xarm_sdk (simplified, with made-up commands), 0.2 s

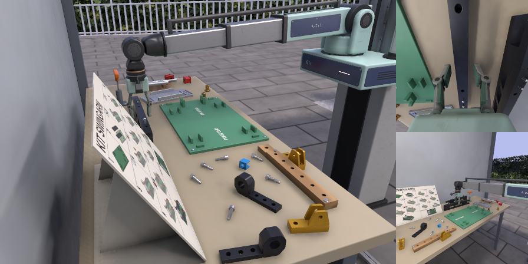R 897 -14 853, 0 -1 -100, 100 -3 0, 48. Base. Camera 1010 989 1237, -28 -86 -43, -95 32 -3
arm.set_servo_cartesian([896.7, -13.8, 853.0, -179.7, 0.3, 88.4])
arm.set_gripper_position(426)
base.move(0.0, 0.0, 0.0)

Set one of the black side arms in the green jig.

arm.set_servo_cartesian([896.6, -13.8, 845.4, -179.8, 0.3, 88.4])
base.move(0.0, -0.1, 0.0)
